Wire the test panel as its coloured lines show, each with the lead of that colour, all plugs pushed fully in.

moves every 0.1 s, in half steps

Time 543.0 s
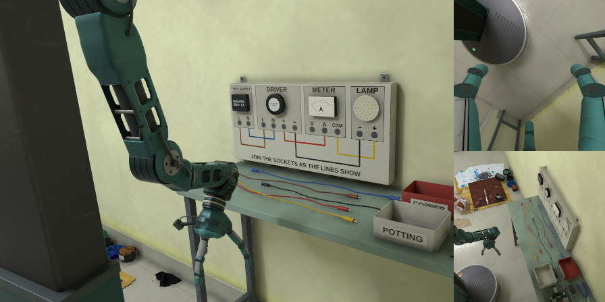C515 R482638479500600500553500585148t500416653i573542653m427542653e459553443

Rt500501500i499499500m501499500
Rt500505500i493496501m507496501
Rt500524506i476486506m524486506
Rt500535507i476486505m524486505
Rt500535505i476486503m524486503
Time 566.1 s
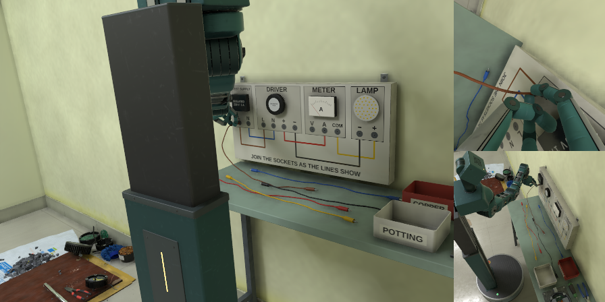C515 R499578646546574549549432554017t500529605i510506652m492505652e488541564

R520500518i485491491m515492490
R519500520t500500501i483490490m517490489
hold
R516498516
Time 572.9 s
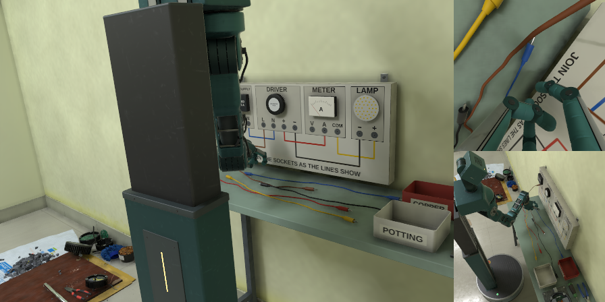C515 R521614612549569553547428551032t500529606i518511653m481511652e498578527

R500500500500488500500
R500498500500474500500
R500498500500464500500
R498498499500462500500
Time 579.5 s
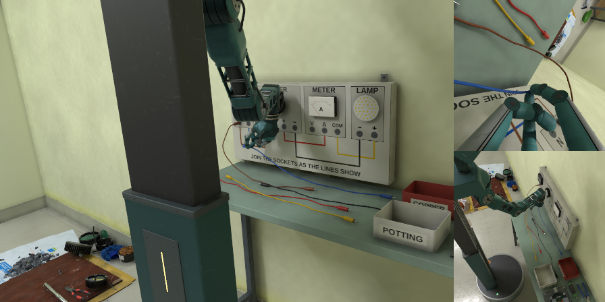C515 R516596617451570552453428551017t500529606i509505654m491505654e513543534

hold
hold
R500498500
R491498495501502498500
R467496481502512497500
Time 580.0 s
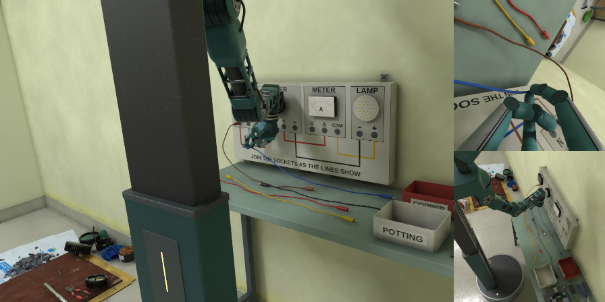C515 R516596617451570553453428551017t500529606i509505654m491505654e513544533

R440494464502522497500
R416492450502532497500
R404490446503536495500
R404490446501538494500
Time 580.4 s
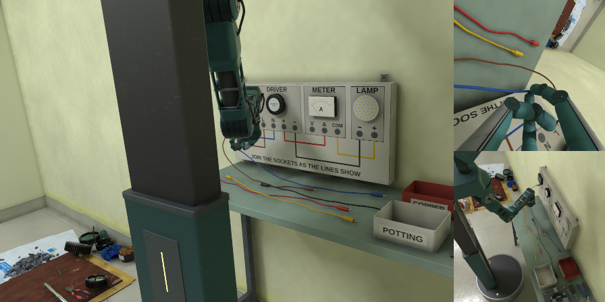C515 R501594608466570562461429559017t500529606i509505654m491505654e502553519

R408488451501538494500
R416490457501540494500
R422490463501540494500
R433488472501538494500
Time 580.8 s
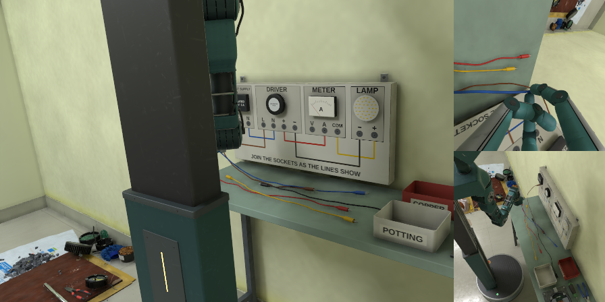C515 R484592599488571569475430567017t500529606i509505654m491505654e494556508

R443486479500538496500
R457486492502538497500
R472484505505538496500
R492482518506538494500
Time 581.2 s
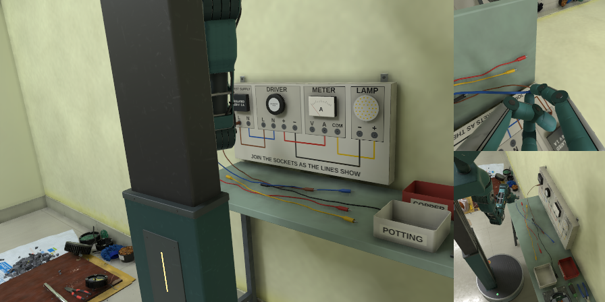C515 R475589597510570571492430570017t500529606i509505654m491505654e489556509

R507482532506538497500
R521480544506538497500
R534478554505538496500
R544476561502538497500
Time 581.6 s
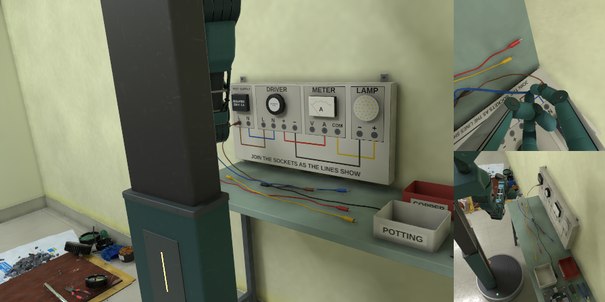C515 R479585605532566568508427568017t500529606i509505654m491505654e485552518

R549478564497538496500
R551478568494538494500
R554478567491536495500
R554476567484534500500
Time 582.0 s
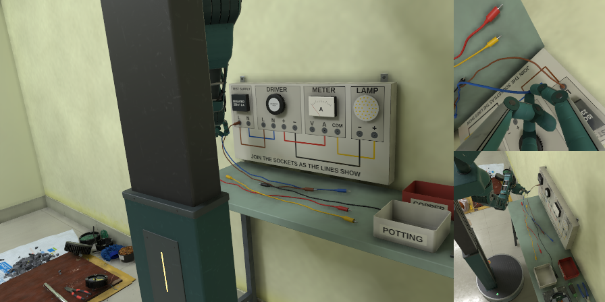C515 R490581618551567554524428566017t500529606i509505654m491505654e483542536

R551478561480528503500
R546478556486524501500
R538486542491520500500
R521492523
